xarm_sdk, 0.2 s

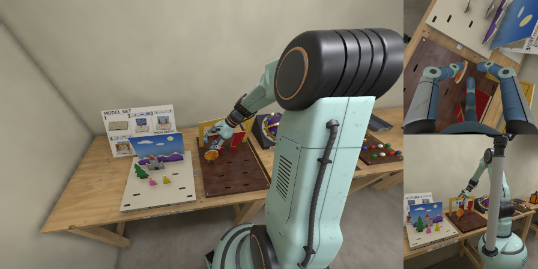R 439 -40 191, 16 51 -85, 97 -26 2, 29, tips 0 -23 146, 19 11 147, -19 11 147. Base. Camera 43 177 700, 65 -28 -70, -39 -92 0
arm.set_servo_cartesian([438.6, -40.4, 191.3, 178.5, -32.2, 75.7])
arm.set_gripper_position(172)
arm.move_thumb(0.0, -22.9, 146.5)
arm.move_index(19.1, 10.9, 146.6)
arm.move_middle(-19.3, 11.3, 146.7)
base.move(0.0, 0.0, 0.0)

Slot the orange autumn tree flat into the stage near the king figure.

arm.set_servo_cartesian([437.1, -54.0, 177.3, 178.7, -32.1, 75.6])
arm.set_gripper_position(174)
arm.move_thumb(0.0, -23.1, 146.5)
arm.move_index(19.0, 10.7, 146.0)
arm.move_middle(-19.6, 11.4, 146.8)
base.move(-0.1, 0.1, 0.0)
